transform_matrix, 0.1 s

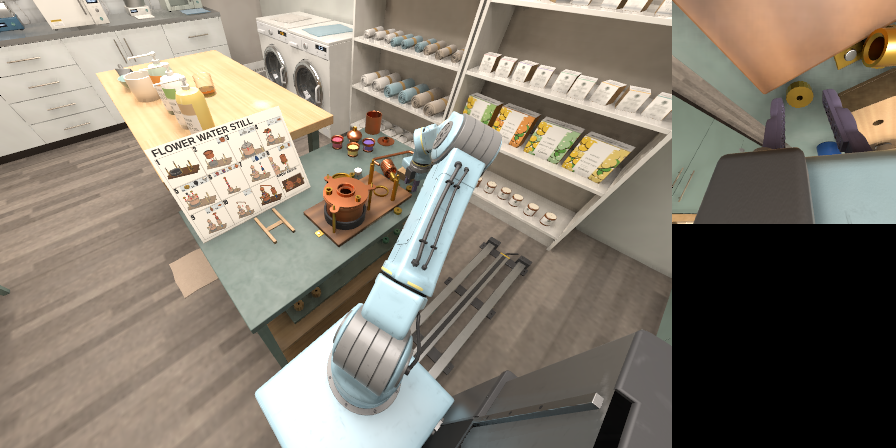R 364 -551 30, 0 -1 -100, 94 -34 1, 39. Base. Camera 0 134 643, 51 -43 -75, -65 -76 0
matrix: 0.343 0.939 0.004 0.364 0.939 -0.343 -0.005 -0.551 -0.003 0.006 -1.000 0.030; gripper: 0.039
base: 0.000 0.000 0.000

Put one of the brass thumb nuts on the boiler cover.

matrix: 0.340 0.940 0.006 0.367 0.940 -0.340 -0.005 -0.551 -0.003 0.007 -1.000 0.017
